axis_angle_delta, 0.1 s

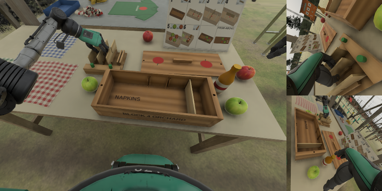R 378 -385 255, 1 0 -100, 75 66 1, 96, tips 15 -12 123, 21 106 124, 4 106 125, -13 107 122, -28 104 102. L 677 275 65, 37 -2 -93, 6 100 0, 21, tips 15 -29 124, 24 -65 125, 6 -65 125, -10 -40 66, -21 -39 59. Base. Head 3 49. Camera 135 4 452, 55 3 -83, 5 -100 -1

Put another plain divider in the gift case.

right position: 0.0 0.0 0.0
left position: 0.0 0.0 -0.4; gripper: 2.1; thumb: 0.0 0.0 0.0; middle: 0.0 0.0 0.0; ring: 0.0 0.0 0.0; little: 0.1 0.0 -0.1
